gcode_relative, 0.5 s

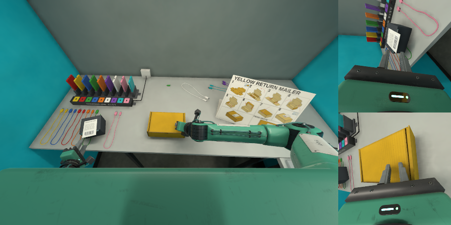R 478 -57 89, 56 36 -75, 2 -91 -42, 22. L 344 451 121, 87 24 -43, -41 -11 -90, 28. Base. Head 0 55. Camera 123 2 733, 57 0 -82, 0 -100 0

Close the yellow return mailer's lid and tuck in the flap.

T1 G91 G1 X0.1 Y0.1 Z0.0 A0.0 B0.0 C0.0 S22.0
T2 G91 G1 X23.8 Y8.0 Z-11.5
